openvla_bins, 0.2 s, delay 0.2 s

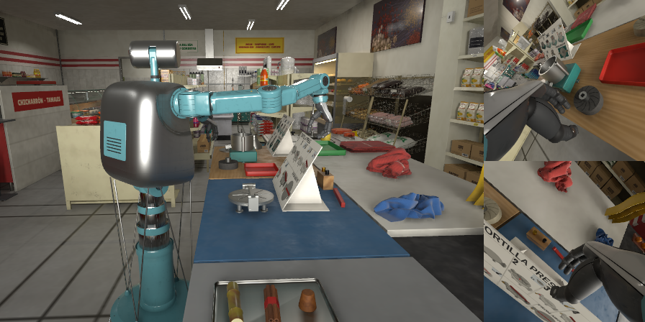R 323 -126 1483, -49 85 19, 87 48 12, 36, tips 15 21 124, 24 72 125, 7 72 125. L -175 -126 1927, 0 97 23, -48 21 -85, 35, tips 15 -22 124, 23 -72 126, 6 -72 125. Base. Camera 504, -1 -97 -23

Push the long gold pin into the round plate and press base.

121 143 130 128 128 128 95 128 128 128 128 128 128 128 128 128 128 128 128 128 128 128 95 128 128 128 128 128 128 128 128 128 128 128 128
